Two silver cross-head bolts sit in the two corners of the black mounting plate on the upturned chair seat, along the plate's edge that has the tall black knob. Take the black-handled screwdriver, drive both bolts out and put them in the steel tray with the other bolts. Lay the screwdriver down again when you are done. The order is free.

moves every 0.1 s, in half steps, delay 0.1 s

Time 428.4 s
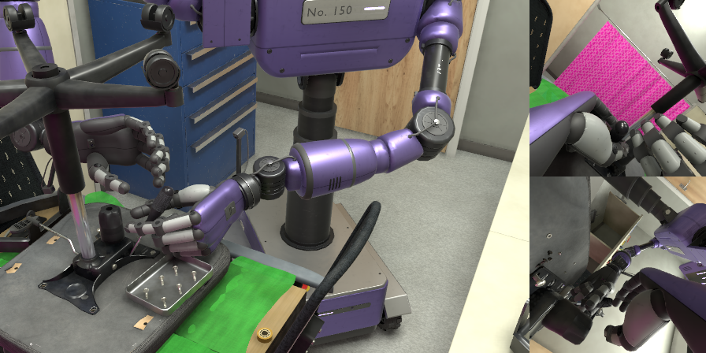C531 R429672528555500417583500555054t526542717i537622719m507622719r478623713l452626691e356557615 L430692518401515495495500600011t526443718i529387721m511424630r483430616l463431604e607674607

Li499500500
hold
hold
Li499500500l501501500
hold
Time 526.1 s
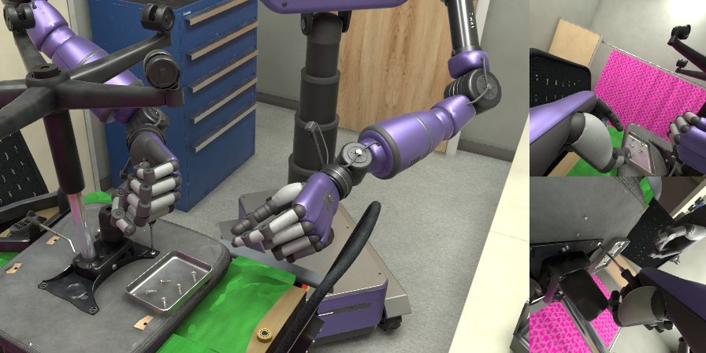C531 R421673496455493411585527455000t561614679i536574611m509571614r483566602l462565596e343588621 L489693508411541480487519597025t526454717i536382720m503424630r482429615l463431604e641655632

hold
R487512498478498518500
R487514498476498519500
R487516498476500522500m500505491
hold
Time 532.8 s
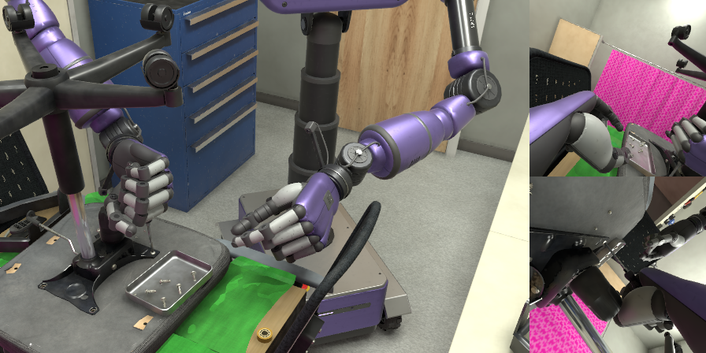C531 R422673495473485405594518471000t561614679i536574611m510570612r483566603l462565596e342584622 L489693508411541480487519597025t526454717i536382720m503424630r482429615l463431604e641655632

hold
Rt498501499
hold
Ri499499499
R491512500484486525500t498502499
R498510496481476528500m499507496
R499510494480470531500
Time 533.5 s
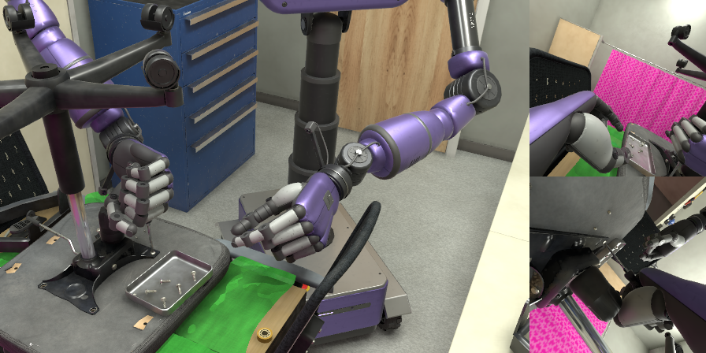C531 R423673494476485404594519473000t560614678i535574611m510570612r482566603l461565596e342583621 L489693508411541480487519597025t526454717i536382720m503424630r482429615l463431604e641655632

R493512495482476530500t499502498
Ri501498499
hold
hold
R495512496479474525500r500502499
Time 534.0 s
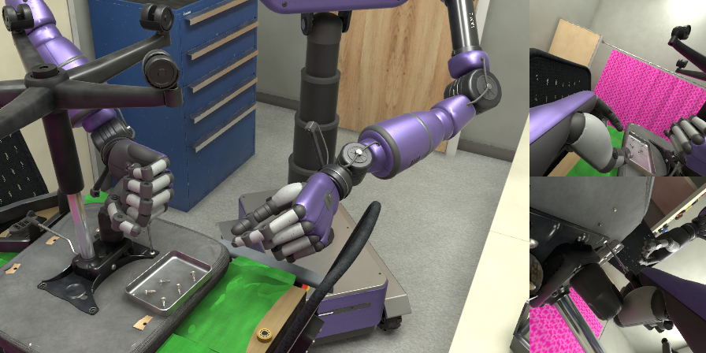C531 R425673493482484403596521479000t560614678i536573611m510570612r483566603l461565596e342581621 L489693508411541480487519597025t526454717i536382720m503424630r482429615l463431604e641655632

R504512491477462526500t499502499
R498514492479466525500m500508496
hold
Rr500501500
hold
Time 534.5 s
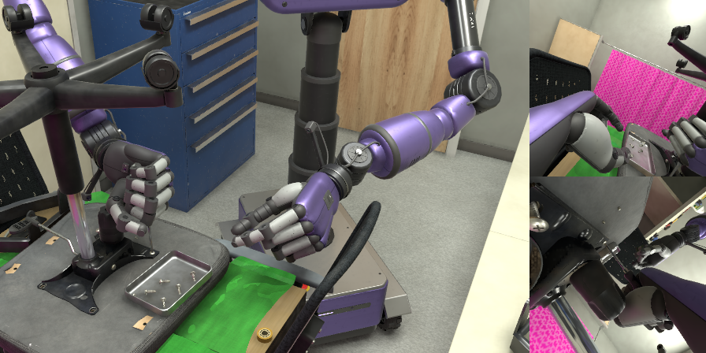C531 R429672493495484401597522491000t560614678i536573611m510570611r483566602l462565596e342579621 L489693508411541480487519597025t526454717i536382720m503424630r482429615l463431604e641655632

R480514492478486518500i500499498
R488514490478476518500t499503499m499509497
R496514488478464518500
R492516489477468517500r500501501
R480516488i500498498
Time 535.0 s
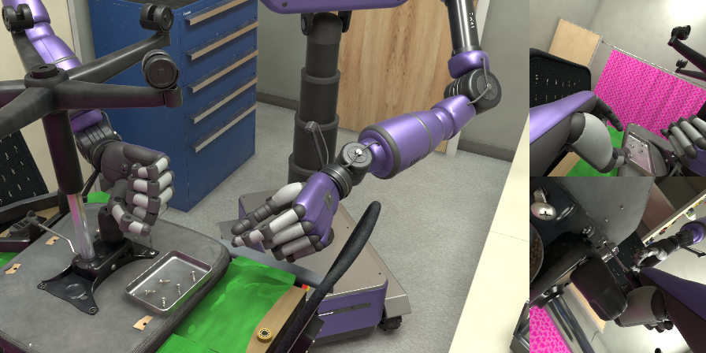C531 R433672493506483402597523502000t560614679i536574611m509570611r483566602l462565596e342578621 L489693508411541480487519597025t526454717i536382720m503424630r482429615l463431604e641655632

hold
Rt499503498
hold
R468518483474482514500t499503497
R467524477468472517500
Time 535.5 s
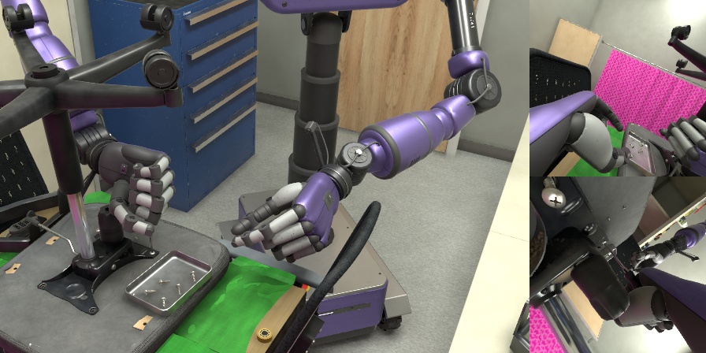C531 R434672493509482402597524504000t560614679i536574611m509570611r483566603l462565596e342578620 L489693508411541480487519597025t526454717i536382720m503424630r482429615l463431604e641655632

R460530472465468519500
R449534464464470517500
R441538461464480513500m500510497
R505502497495498496500t499502498i499497498m500512498
Rt499501499i499497498r500502500 L496496502
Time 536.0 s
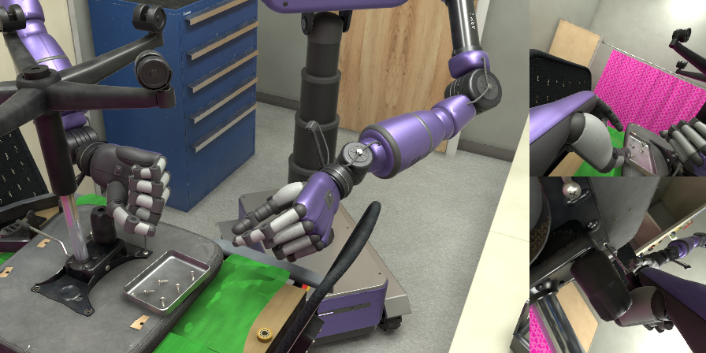C531 R436675493520484403595527515000t560615678i536574611m509573610r483566603l462565596e342576620 L489693507411542480487519597025t526454717i536382720m503424630r482429615l463431604e641655632

R494482494t499501500m500507498
Rt500501500m500506498 L504500503
Rm500505498r500499499
R502496499489490501500
R503500496486480499500i500499498m500504498r500498498
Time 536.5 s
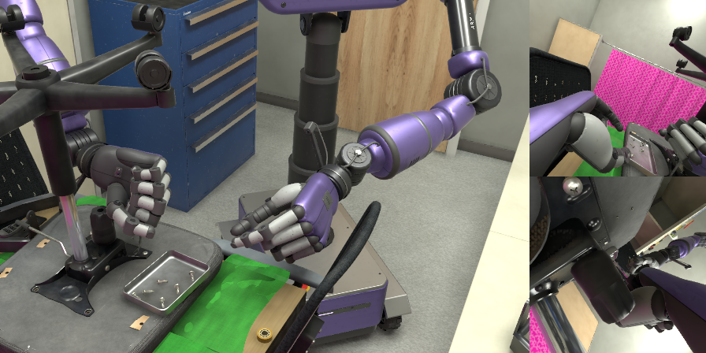C531 R436673492521482404594530515000t561613679i536572611m509575610r483568604l462565596e342578620 L488693508411541480487519597025t526454717i536382720m503424630r482429615l463431604e641655632

R498508492483474498500m501503498
R492518489484472500500m501502498
R491518491481472499500t499502498i500500498m501502499
Rm500501500r499499499
hold
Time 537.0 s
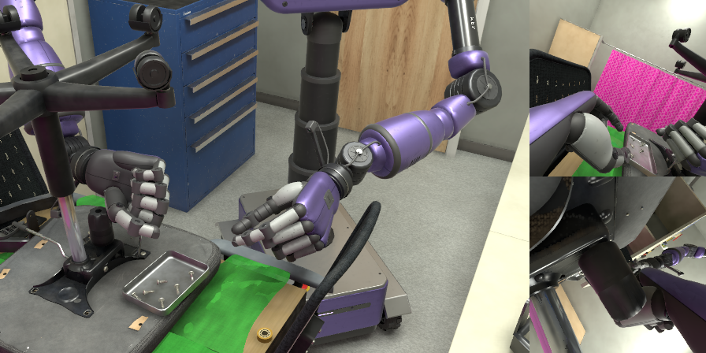C531 R440674493536480409589536527000t560613679i536573611m510574610r483566602l462565596e343579620 L489692508411541480487519597025t526454717i536382720m503424630r482429615l463431604e641655632

R500500500503500496500t500502498m500501500
Rm500500501
Rt499502499
R497490499486488491500t500501500i501499499m500499501
R496500500m500499501 L496500502
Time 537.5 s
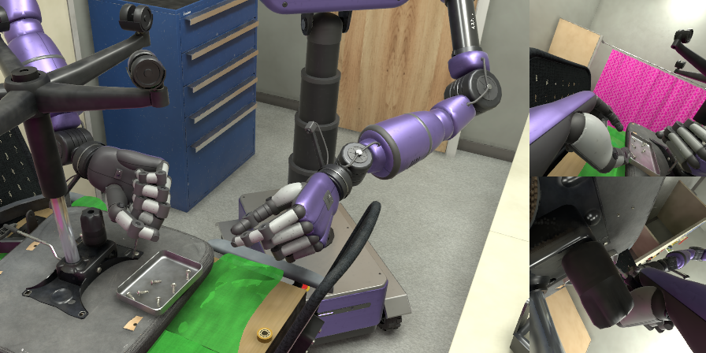C531 R439675492534483407589538526000t561614678i536573610m510572611r482566602l461565596e342578619 L489693508411541480486519597025t526454717i536382720m503424630r482429615l463431604e642655632

Rm500499501r501500500
Rm500499500
R503496505
Ri499500500m500499500
hold
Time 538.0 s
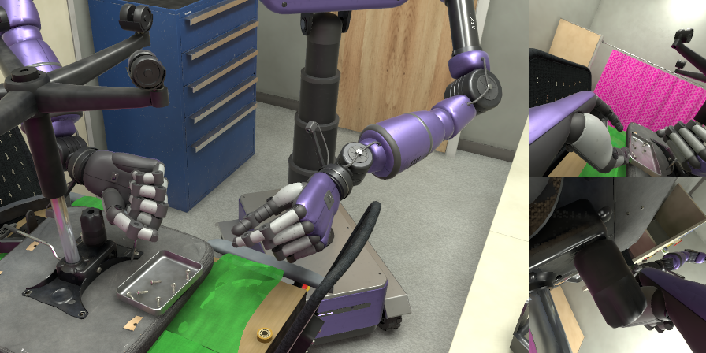C531 R439675492536480409589537527000t561613679i537573610m510571612r483566602l461565596e343580619 L489693508411541480487519597025t526454717i536382720m503424630r482429615l463431604e641655632

hold
hold
hold
hold
hold
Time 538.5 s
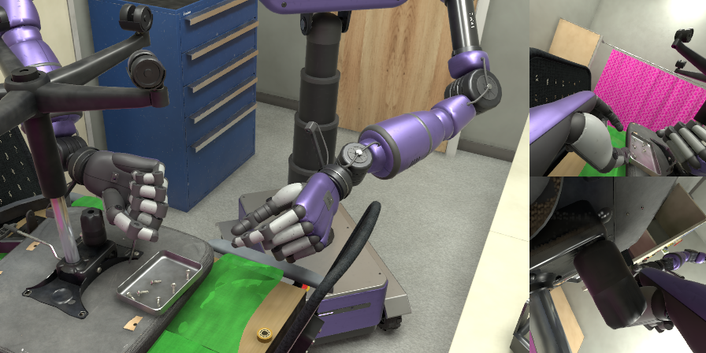C531 R439675492536480409589537527000t561613679i536573611m510570612r483566602l461565596e343580619 L489693508411541480487519597025t526454717i536382720m503424630r482429615l463431604e641655632

Ri500500501
hold
hold
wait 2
Ri501500500
hold
